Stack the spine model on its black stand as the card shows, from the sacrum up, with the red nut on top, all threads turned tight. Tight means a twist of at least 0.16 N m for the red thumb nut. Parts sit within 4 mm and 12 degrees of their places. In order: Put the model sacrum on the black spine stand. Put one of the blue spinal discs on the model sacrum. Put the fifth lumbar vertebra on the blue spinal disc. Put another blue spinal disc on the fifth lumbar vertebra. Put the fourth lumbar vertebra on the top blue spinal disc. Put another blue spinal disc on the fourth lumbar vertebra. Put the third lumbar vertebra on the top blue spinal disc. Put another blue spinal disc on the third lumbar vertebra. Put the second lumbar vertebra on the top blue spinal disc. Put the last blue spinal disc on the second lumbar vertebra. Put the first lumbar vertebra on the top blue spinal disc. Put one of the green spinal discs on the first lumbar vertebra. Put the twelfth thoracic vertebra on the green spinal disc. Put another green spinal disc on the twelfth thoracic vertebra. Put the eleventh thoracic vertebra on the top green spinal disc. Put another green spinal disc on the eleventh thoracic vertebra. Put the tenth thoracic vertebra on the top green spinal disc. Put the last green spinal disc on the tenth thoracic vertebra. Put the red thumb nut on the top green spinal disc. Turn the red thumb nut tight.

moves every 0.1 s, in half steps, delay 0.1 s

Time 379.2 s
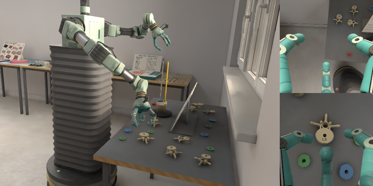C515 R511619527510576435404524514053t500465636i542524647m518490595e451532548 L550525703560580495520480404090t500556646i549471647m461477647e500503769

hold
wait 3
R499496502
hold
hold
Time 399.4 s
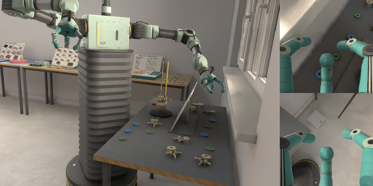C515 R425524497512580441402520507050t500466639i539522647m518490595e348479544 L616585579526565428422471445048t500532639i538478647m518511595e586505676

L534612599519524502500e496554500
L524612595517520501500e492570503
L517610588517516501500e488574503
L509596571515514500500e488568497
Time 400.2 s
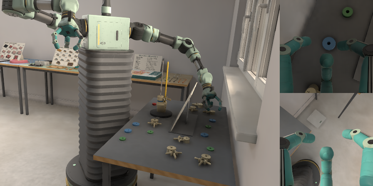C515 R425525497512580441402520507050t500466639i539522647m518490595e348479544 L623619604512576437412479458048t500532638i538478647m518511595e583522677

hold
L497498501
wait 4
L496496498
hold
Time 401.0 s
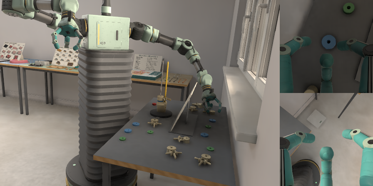C515 R425525497512580441402520507050t500466639i539522647m518490595e348479544 L623621604512577437412479458048t500532638i538478647m518511595e583524676

L496496498
hold
hold
hold
L498516495500502500500t500500499
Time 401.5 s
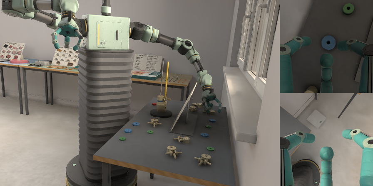C515 R425525497512580441402520507050t500466639i539522647m518490595e348479544 L623621603512577437411479458048t500532638i538478647m518511595e583524676

L498536490
L496554485e482564471
L496556485t500499499e480570472
L496548489
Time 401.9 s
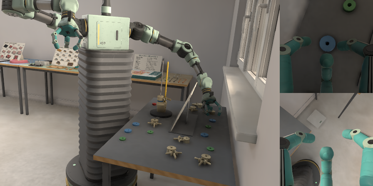C515 R425525497512580441402520507050t500466639i539522647m518490595e348479544 L623627601511577437411479459048t500532638i538478647m518511595e582529673

L495536496t500499499
L498522499
L497514501
L498506499
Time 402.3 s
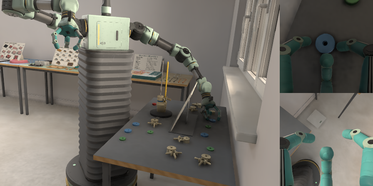C515 R425525497512580441402520507050t500466639i539522647m518490595e348479544 L623633600511577437411479459047t500531637i538478647m518511595e579537670

L497502501
Lt500500499
hold
Lt500501499
Lt500500499
Lt500496500i496502501
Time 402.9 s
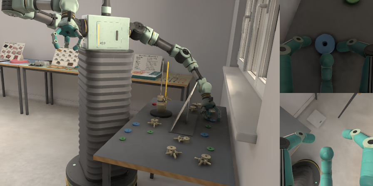C515 R425525497512580441402520507050t500466639i539522647m518490595e348479544 L623634600511577437411479459047t500531635i538478647m518511595e578539669

Lt500493499i496502500
Lt500493499i495503500
Li495503500
Li495503500
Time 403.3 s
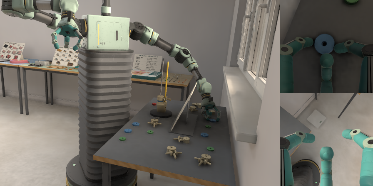C515 R425525497512580441402520507050t500466639i539522647m518490595e348479544 L622634600511577437411479459041t500525634i533481647m518511595e578538669

Li495503500
Li495503500
Li495503499
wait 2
L499496502
L499492502e498502504
L499486502
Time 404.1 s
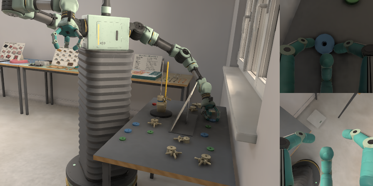C515 R425525497512580441402520507050t500466639i539522647m518490595e348479544 L623634600511577437411479459038t500525634i531483648m518511595e578538669

L499478502
L499470502
L497462501i498503500
L497450503e512468523
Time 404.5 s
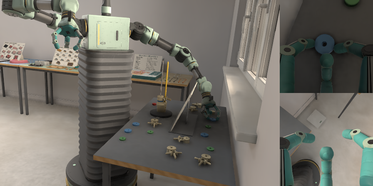C515 R425525497512580441402520507050t500466639i539522647m518490595e348479544 L623632600511577437411479459038t500525634i530482647m518511595e579537671

L497438503500502500500t500498499e512456527
L494418498500506500500t500497499e518440525
L493398486498508499500e520420519
L485376470500510500500e522408514
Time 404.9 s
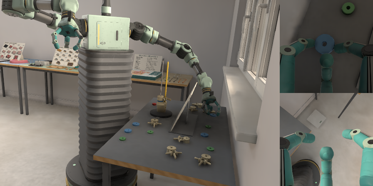C515 R425525497512580441402520507050t500466639i539522647m518490595e348479544 L622623600511577437411479460038t500525634i530482648m518511595e581529676

L477362457500510500500e518404514
L466358446500510500500e514408508
L459360443500510500500e510422507
L448364439
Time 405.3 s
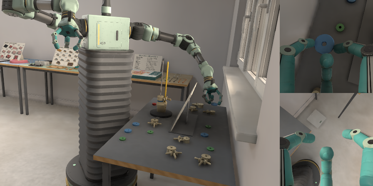C515 R425525497512580441402520507050t500466639i539522647m518490595e348479544 L619602594507577436409480465037t500524634i530482648m518511595e584514679

L442370436500506500500
L431374433
L421376431500500500500
L407384432500496500500
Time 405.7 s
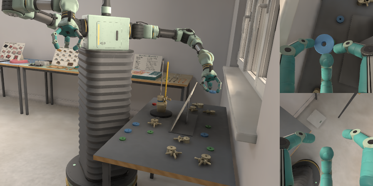C515 R425525497512580441402520507050t500466639i539522647m518490595e348479544 L610581583505577436407480469037t500524634i530482648m518511595e585503680

L398390433500494500500
L389400435500492500500
L379408437500488500500e505460443
L370420442500486500500
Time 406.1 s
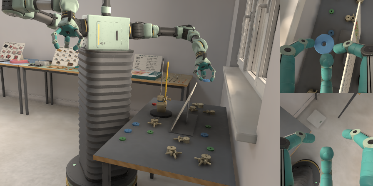C515 R425525497512580441402520507050t500466639i539522647m518490595e348479544 L595562572507577436408480466037t500524634i530482648m518511595e586498678

L362428445500484500500
L357438452500480500500
L351446456500478500500e493456384
L348456463500476500500e480448363
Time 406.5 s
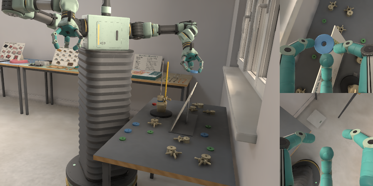C515 R425525497512580441402520507050t500466639i539522647m518490595e348479544 L573550562512577437411480458037t500524634i530482648m518511595e586491666

L344462468500476500500e466440346
L341468475500474500500e446432331
L340474482500474500500e428434323
L340478488500474500500e407436321
